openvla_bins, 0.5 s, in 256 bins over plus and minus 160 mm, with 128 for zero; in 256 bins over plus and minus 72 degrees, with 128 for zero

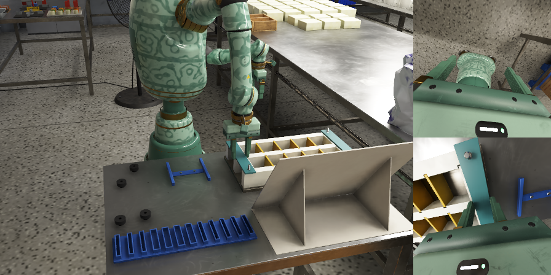R 111 55 1309, 0 88 47, -97 11 -21, 36. L 242 -223 1924, -1 88 47, 24 46 -85, 110. Base. Camera 1545, 1 -88 -47

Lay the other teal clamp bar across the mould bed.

131 127 128 128 128 128 59 128 128 128 128 128 128 255 128 128 128
